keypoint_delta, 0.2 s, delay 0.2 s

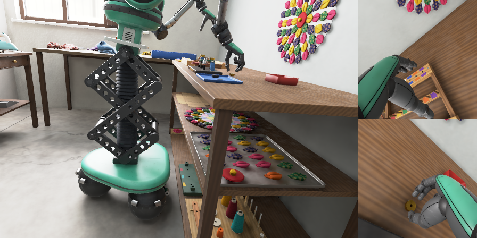R 294 80 1151, 1 100 0, 100 -1 9, 32, tips 15 24 124, 24 70 125, 6 70 125, -10 40 66, -21 39 59. L 198 -135 1587, 0 100 0, -100 0 -10, 96, tips 15 12 123, 21 -106 124, 4 -106 125, -13 -107 122, -28 -104 102. Base. Camera 916, 3 31 95, 100 -9 0

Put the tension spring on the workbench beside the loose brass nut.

R450436511505500501495500500t500505499i500498500m500498500r500500500l500500500 L500500500 B500500500
